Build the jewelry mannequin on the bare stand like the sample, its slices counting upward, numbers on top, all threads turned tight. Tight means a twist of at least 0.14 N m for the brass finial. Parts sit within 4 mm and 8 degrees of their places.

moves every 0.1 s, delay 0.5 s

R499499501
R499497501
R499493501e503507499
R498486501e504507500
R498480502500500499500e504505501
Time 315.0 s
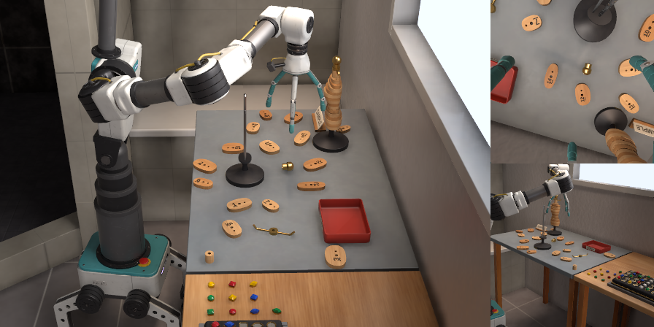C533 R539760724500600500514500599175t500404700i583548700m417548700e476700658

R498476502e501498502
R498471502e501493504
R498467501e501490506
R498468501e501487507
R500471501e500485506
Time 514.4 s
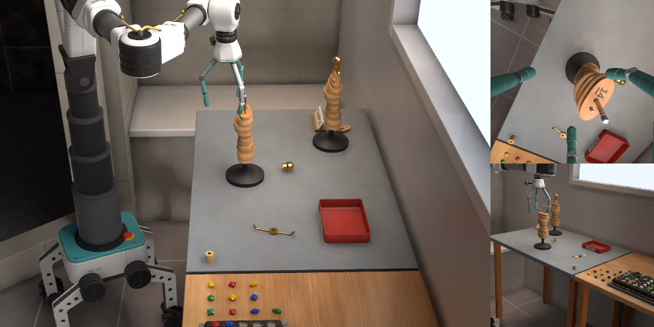C533 R488748726503600500600497502115t500436700i555531699m444531699e436675649

R529515524
R525528534499500501500e536523524
R520533541499500501500
R516529542
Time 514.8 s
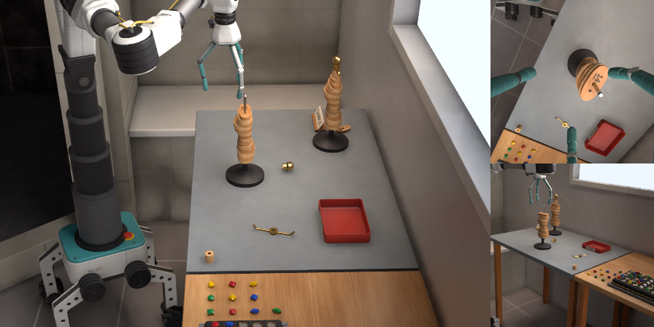C533 R492736724502600501600498502115t500436700i555532699m444531699e437675650

R512518534
R509508523
R505501512
hold
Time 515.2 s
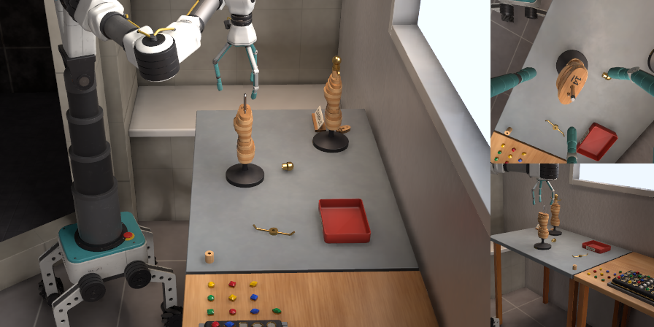C533 R501742732500600500600500502115t500436700i555532699m444531699e447681656

hold
hold
hold
B501498504
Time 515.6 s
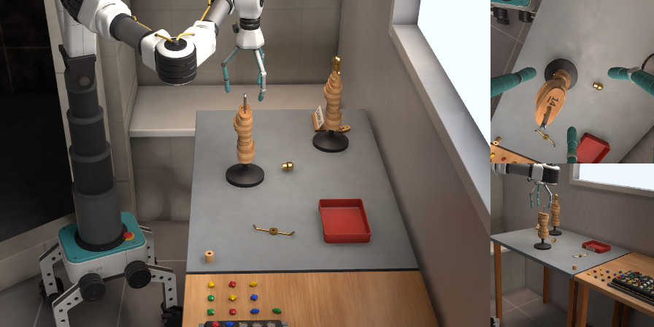C533 R506749743500600500600500502115t500436700i555532699m444531699e457688665

B504493515
B509486531
B514479547
B517474558
B519471565
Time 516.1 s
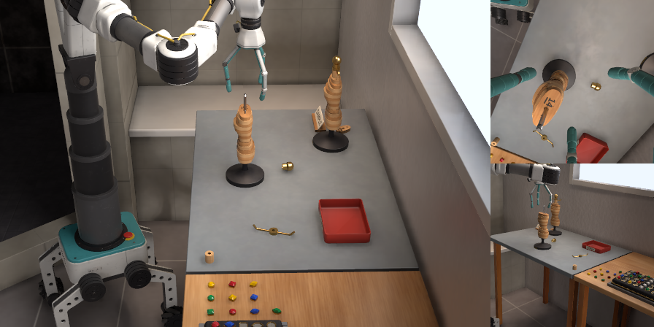C533 R506749743500600500600500502115t500436700i555532699m444531699e458689666

B521470569
B521471568
B519474561
B515479551
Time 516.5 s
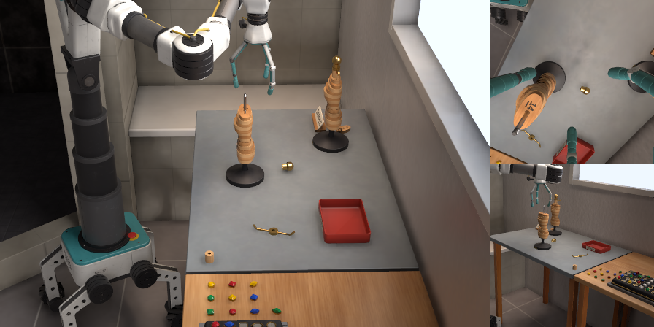C533 R514748753501600500599499510115t500436700i555532699m444531699e473689671

B511485537
B506492521
hold
hold
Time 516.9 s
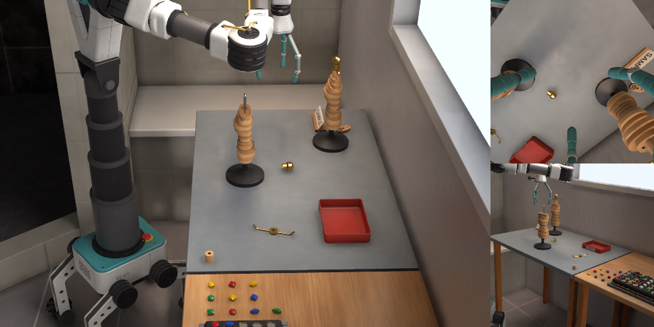C533 R531749774500600500595500530115t500436700i555532699m444531699e506689686

hold
hold
hold
hold
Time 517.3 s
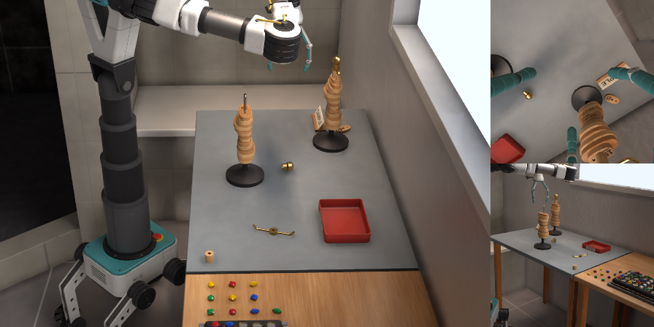C533 R538749790500600500591500541115t500436700i555532699m444531699e524689700

hold
hold
hold
hold
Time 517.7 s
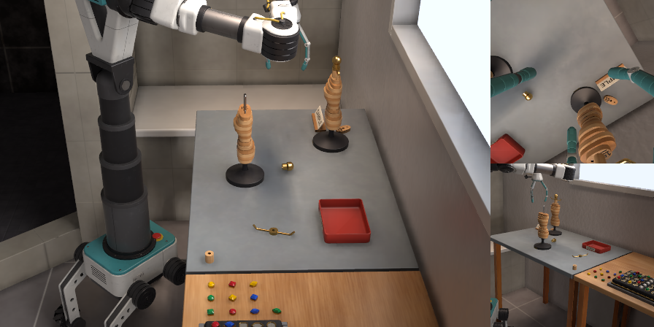C533 R536749790500600500591500541115t500436700i555532699m444531699e523689700

Rt500522500i480489500m520489500
Ri482490501m518490501
Rt500518501i485491501m516492501
Rt500513501i487493501m513493501
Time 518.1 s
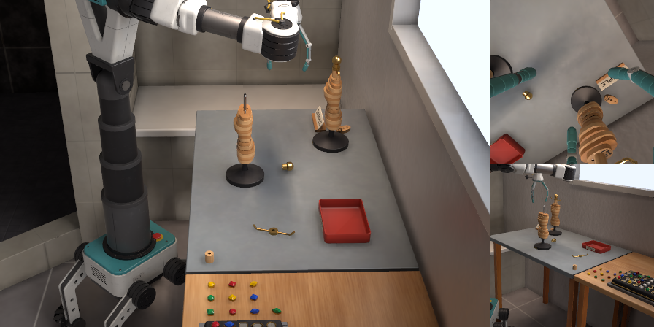C533 R537749789500600500591500541115t500436700i555532699m444531699e523689699

Rt500513501i487492501m513493501
Rt500514500i487492500m513492500
Rt500514500i487492500m513492500
Rt500515499i486492499m513492499
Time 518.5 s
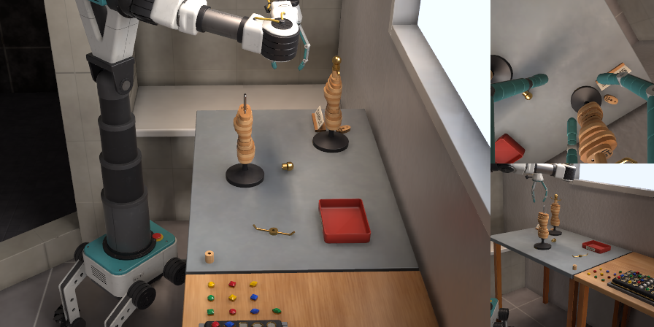C533 R537749789500600500591500541076t500456700i539523700m461522700e523689699

Rt500513499i488493499m512493499
Rt500508499
hold
hold
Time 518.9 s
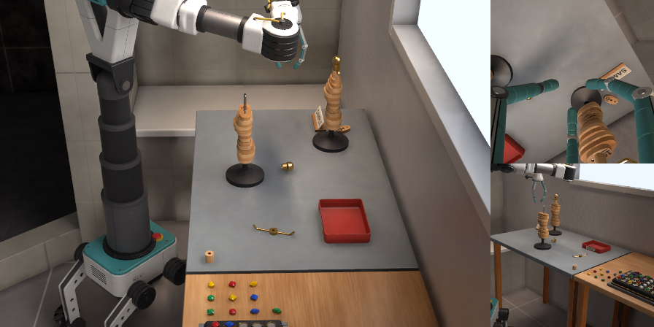C533 R537749789500600500591500541041t500473701i524513701m476514701e523689699

hold
R499493500t500504498i496498498m504498498
R501487502500501500500t500508497i490495496m509495496
R508478508499505499500t500502499i497498499m503498499
